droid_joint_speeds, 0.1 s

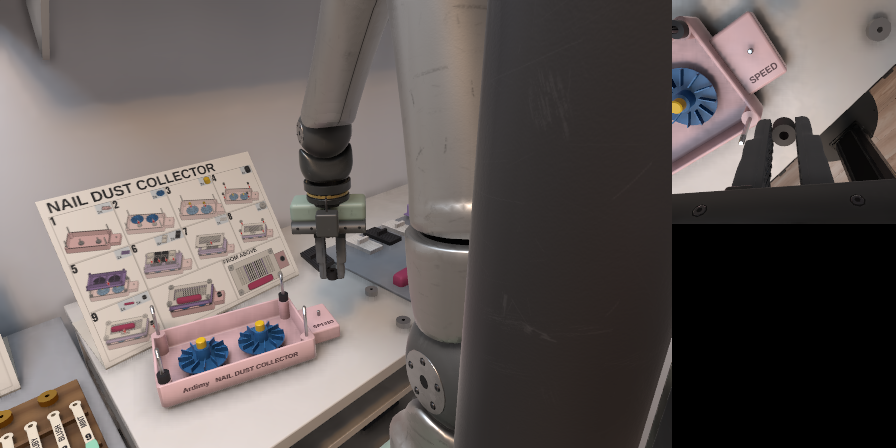R joints 15 8 -5 130 1 41 23, 377 -123 150, 0 0 -100, -70 -72 0, 17. Torso joints 497. Base. Camera -109 265 492, 71 -59 -39, -65 -76 -5

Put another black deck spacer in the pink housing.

[-0.33, 0.03, 0.19, 0.05, -0.04, -0.09, 0.55, 1.00, 0.000, 0.000, 0.000, 0.00]
